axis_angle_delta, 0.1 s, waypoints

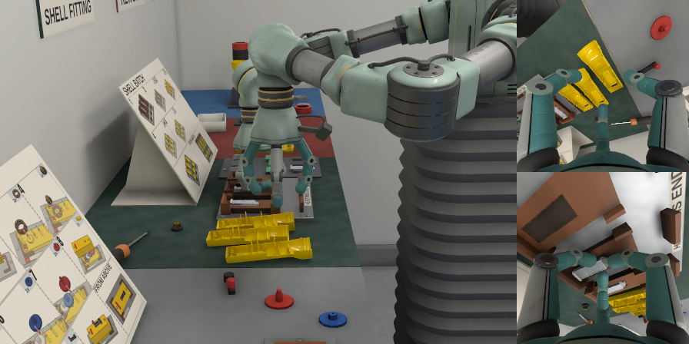R 533 -1 28, 0 12 -99, -50 86 10, 20, tips 0 -19 133, 14 8 131, -16 9 133. L 480 300 133, 0 0 -100, 0 100 0, 70, tips 0 43 147, 37 -21 146, -37 -21 146. Base. Camera 457 1388 519, 5 -95 -31, -100 -4 -3

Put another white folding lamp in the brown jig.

right position: 0.2 -0.2 -0.3; gripper: 1.6; thumb: 0.0 0.2 -0.2; index: -0.1 -0.1 -0.1; middle: 0.2 -0.3 -0.1
left position: 0.0 0.0 0.0; rotation: 0.12 -0.19 -0.98 0.5; gripper: 7.0; thumb: 0.0 0.0 0.0; index: 0.0 0.0 0.0; middle: 0.0 0.0 0.0
base: 0.0 0.0 0.0
